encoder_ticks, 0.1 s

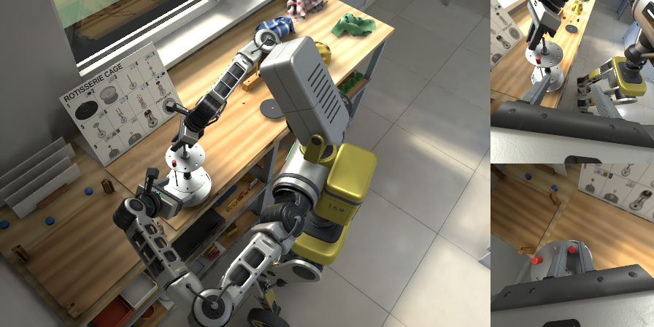R joints 112 13 -104 100 -100 64 -112, 478 53 235, 47 22 -86, 42 -91 0, 23. L joints 129 81 -119 108 151 -79 107, 352 237 312, -10 -81 -57, -99 13 0, 80. Torso joints 407. Base. Camera -8 722 1276, 19 -55 -81, -91 -42 7
3319,2197,869,3190,915,2776,768,23,3513,2965,693,3272,3762,1149,3262,80,407,0,0,2048

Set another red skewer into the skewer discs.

3333,2201,869,3197,927,2776,769,23,3513,2966,693,3273,3762,1149,3262,80,406,0,0,2048
